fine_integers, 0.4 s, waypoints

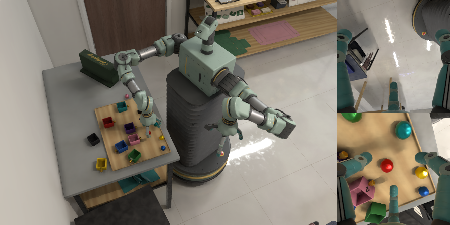R 430 15 48, -8 2 -100, -23 97 4, 83, tips 0 -49 147, 43 24 147, -43 25 147. L 300 428 309, 0 0 -100, 0 -100 0, 142, tips 0 82 147, 71 -41 147, -71 -41 147. Base. Camera 974 855 1467, -39 -48 -79, -78 62 1
43027,1536,4839,3534,-30405,-471,8267,0,-4944,14650,4257,2431,14652,-4294,2471,14685,29998,42805,30888,31386,-4,-17,14210,0,8198,14658,7109,-4105,14653,-7107,-4104,14654,0,0,0

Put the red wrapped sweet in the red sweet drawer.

43133,1499,2635,3537,-30410,-551,5617,0,-3479,14655,3025,1733,14657,-3047,1760,14689,29991,42791,30898,31383,-5,-18,14210,0,8202,14656,7109,-4105,14652,-7109,-4104,14653,-1,-12,2
